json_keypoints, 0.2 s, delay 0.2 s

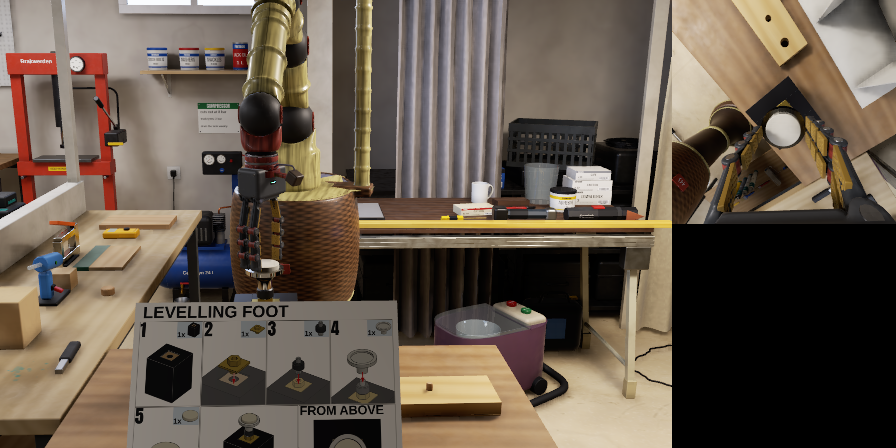R 658 90 263, -1 0 -100, 92 -38 -1, 70. Camera 1952 456 666, -96 -16 -25, -17 99 0
{"arm": {"points": [659.1, 90.1, 382.9, 616.6, 107.2, 263.3, 699.6, 72.7, 262.6]}}

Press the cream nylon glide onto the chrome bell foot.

{"arm": {"points": [658.7, 90.0, 402.0, 602.3, 112.8, 282.5, 712.9, 66.9, 281.6]}}
